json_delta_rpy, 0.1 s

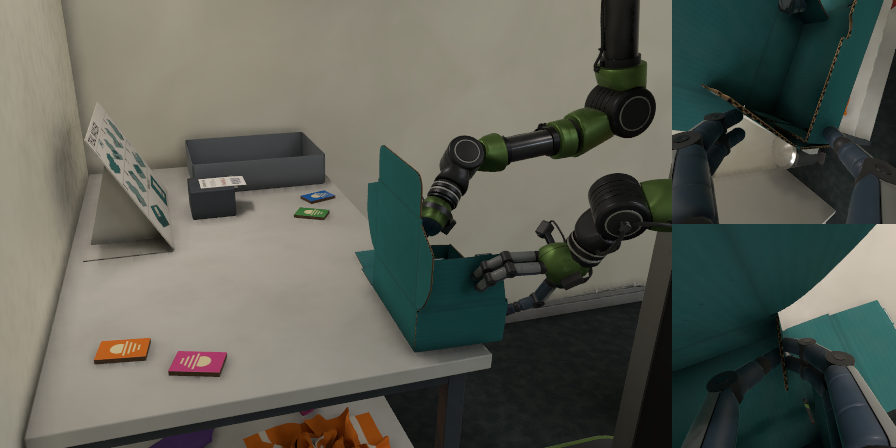R 473 -202 855, 53 -17 -83, -32 -95 -1, 0, tips 0 -8 143, 12 5 145, -12 6 146. L 390 30 889, 75 -37 -55, -64 -21 -74, 87, tips 0 52 145, 12 -52 146, -12 -51 147. Base. Camera 890 810 1375, -26 -89 -38, -96 28 0

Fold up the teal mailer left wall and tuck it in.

{"left": {"position": {"x": 1.4, "y": -2.2, "z": 0.3}, "rotation": {"roll": 2.0, "pitch": 0.2, "yaw": -2.0}, "grip": 0.60, "thumb": {"thumb_x": 0.0, "thumb_y": -1.3, "thumb_z": -0.1}, "index": {"index_x": 0.0, "index_y": 1.2, "index_z": -0.1}, "middle": {"middle_x": 0.0, "middle_y": 2.3, "middle_z": 0.0}}}
